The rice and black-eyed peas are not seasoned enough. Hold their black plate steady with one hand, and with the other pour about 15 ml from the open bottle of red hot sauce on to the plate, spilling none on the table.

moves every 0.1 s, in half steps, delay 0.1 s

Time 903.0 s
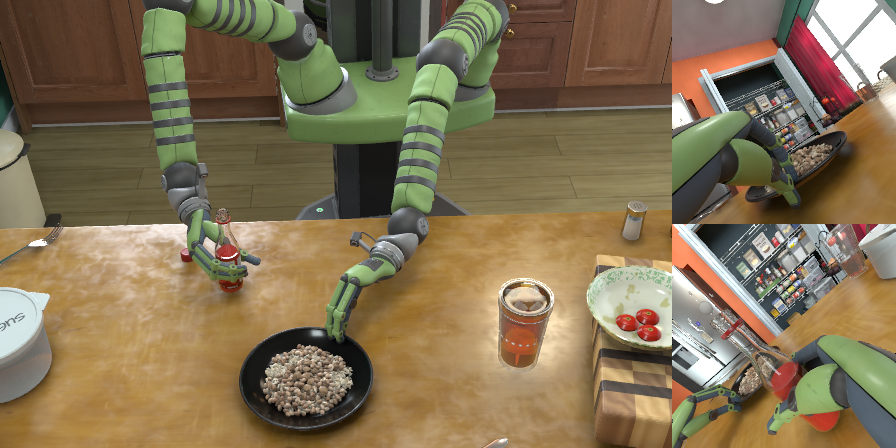C540 R451771552583533455453498412020t514525648i523562641m506557643e414681659 L494781513463569438536572559008t515474647i523451644m506450644e551719643

R505458447487500542500
R506466435486500546500e530492482
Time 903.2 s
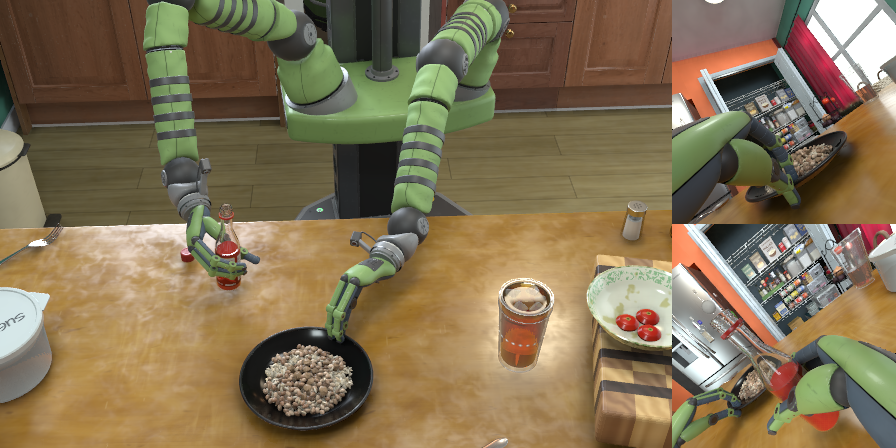C540 R451768549580539454454490412020t514525648i523562641m506557643e417679659 L494781513463569438536572559008t515474647i523451644m506450644e551719643

R506474425486500548500t504529496i498484496m500487495
R505478417484500546500
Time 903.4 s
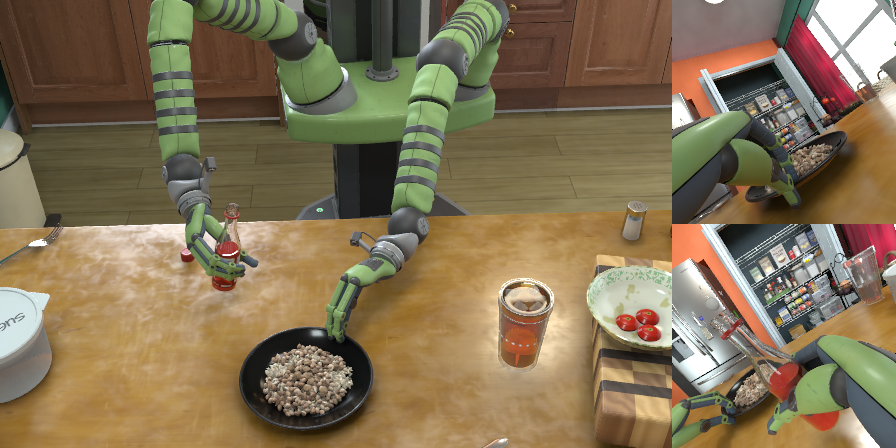C540 R451766543574547453456481412020t514525648i523562641m506557643e419679657 L494781513463569438536572559008t515474647i523451644m506450644e551719643

R507482410486500546500
R506486406486500546500
